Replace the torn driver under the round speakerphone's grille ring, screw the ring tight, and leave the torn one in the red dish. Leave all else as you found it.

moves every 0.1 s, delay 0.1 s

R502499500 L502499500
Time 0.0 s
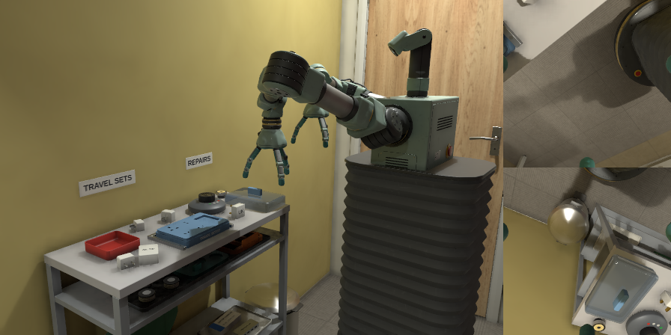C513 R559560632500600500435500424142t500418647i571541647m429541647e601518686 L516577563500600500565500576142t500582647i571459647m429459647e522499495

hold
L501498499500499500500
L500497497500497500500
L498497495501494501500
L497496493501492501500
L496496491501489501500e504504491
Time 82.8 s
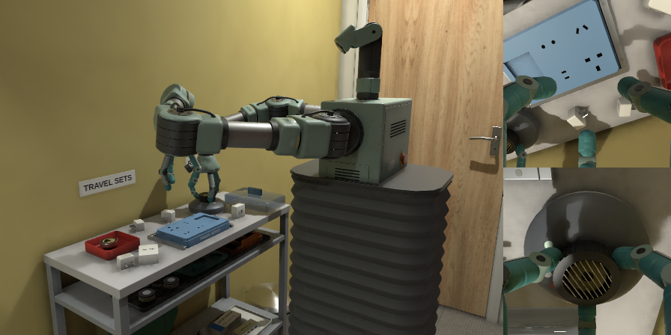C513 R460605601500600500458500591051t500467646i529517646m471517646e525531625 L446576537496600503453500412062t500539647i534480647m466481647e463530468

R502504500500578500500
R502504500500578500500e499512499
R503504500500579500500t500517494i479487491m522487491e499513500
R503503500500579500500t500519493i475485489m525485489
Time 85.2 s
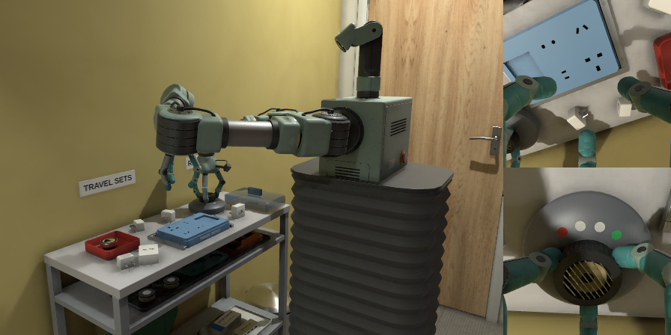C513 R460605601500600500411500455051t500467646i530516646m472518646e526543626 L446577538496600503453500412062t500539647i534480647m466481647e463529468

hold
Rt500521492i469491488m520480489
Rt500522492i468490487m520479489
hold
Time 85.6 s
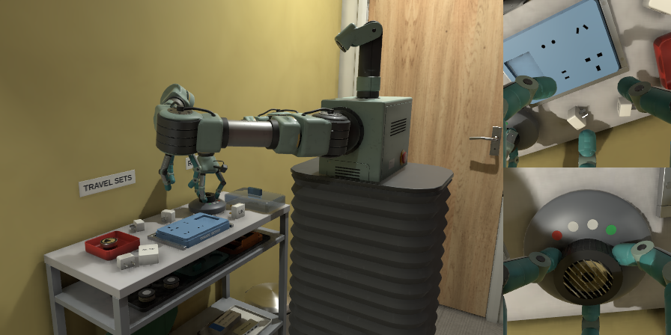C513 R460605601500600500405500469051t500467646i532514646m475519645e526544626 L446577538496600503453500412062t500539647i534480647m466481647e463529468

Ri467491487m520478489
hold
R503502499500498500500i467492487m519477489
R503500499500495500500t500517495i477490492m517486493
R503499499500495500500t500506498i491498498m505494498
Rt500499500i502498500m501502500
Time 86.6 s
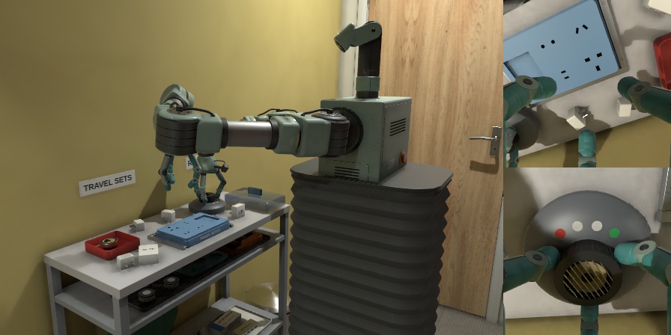C513 R460605601500600500406500465057t500463646i534516646m471520646e526543626 L446577538496600503453500412062t500539647i534480647m466481647e463529468

Ri502504500m493501500
hold
Rm497499500
R502497500t500495501i503503501m495501501
R502489500t500489501i509506501m490505501
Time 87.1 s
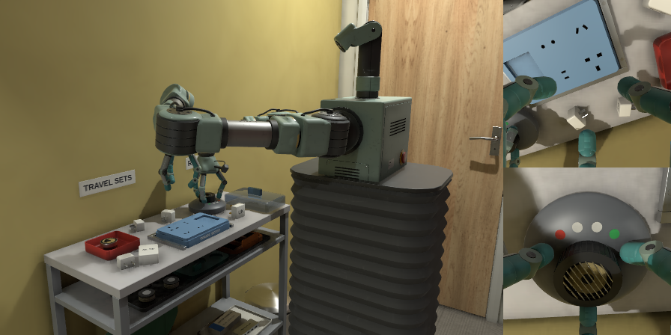C513 R460606601500600500406500465067t500458646i537520646m464522646e526544626 L446577537496600503453500412062t500539647i534480647m466481647e463529468

R502477500t500490500m491505500
R505461500i506504500
R510449499
R523446497t500499500
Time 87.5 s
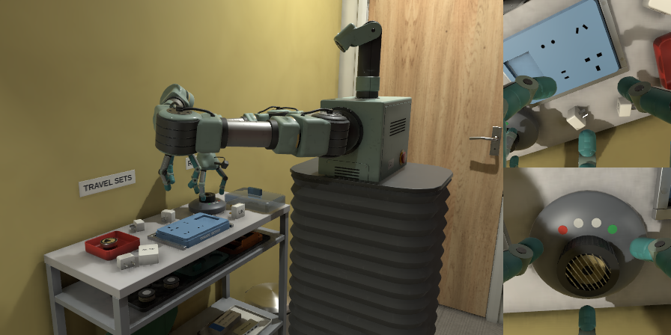C513 R460601601500600500406500465087t500448647i545525647m455526647e526540627 L446577538496600503453500412062t500539647i534480647m466481647e463529468

R536448496
R550457494
R558465494
R561472493
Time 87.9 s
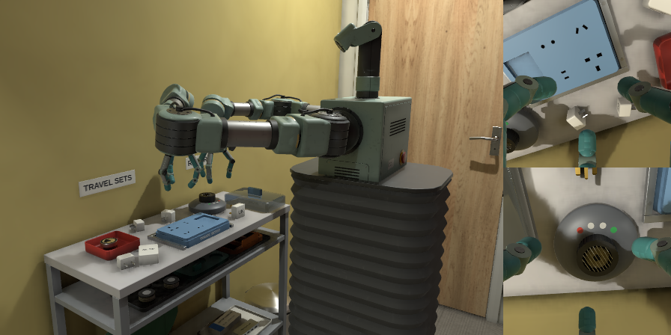C513 R469585599499600500406500465089t500447647i545526647m454526646e530531635 L446577537496600503453500412062t500539647i534480647m466481647e463529468

R559477493
R549482494
R537487496
R522492498
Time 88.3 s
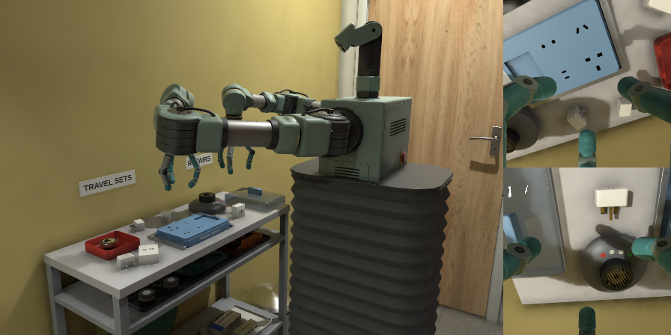C513 R486577598499600500406499465089t500447647i545526647m454526646e538527645 L446577538496600503453500412062t500539647i534480647m466481647e463529468

hold
hold
hold
hold
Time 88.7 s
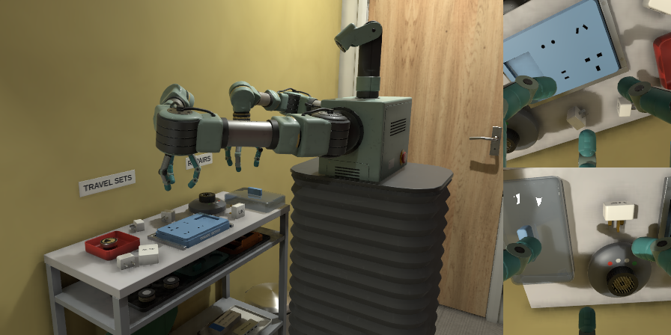C513 R491576597500600500406500465089t500447647i545526647m454526646e539526647 L446577537496600503453500412062t500539647i534480647m466481647e463529468

hold
hold
hold
R502499500
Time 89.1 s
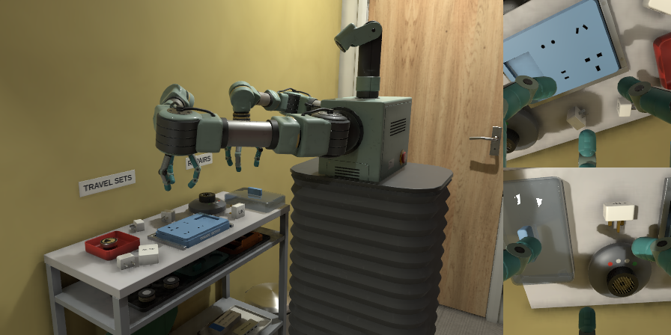C513 R491576597500600500406500465089t500447647i545526647m454526646e539526647 L446577537496600503453500412062t500539647i534480647m466481647e463529468

hold
hold
hold
hold
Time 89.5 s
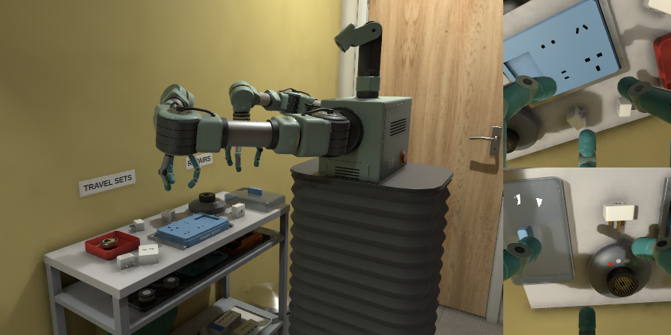C513 R491576597500600500406500465089t500447647i545526647m454526646e539526647 L446577537496600503453500412062t500539647i534480647m466481647e463529468

done
